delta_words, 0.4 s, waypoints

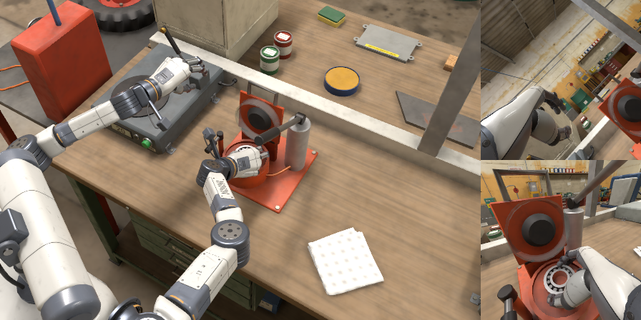R -3 1096 852, -5 74 67, 98 -9 17, 60, tips 16 9 125, 24 80 125, 6 88 125, -10 40 61, -21 40 55. L -130 868 930, 43 68 60, -57 72 -41, 32, tips 15 -24 125, 23 -70 126, 6 -70 125, -10 -40 66, -21 -39 60. Camera 1188, -1 80 60, 100 2 0

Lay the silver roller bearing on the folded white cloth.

R right 1 up 16 near 3 tipaway 0 close 14t502530495i499493499m500478496r500501497l500500498 L right 0 open 1t500500500i500500500m500500500r500500500l499500499
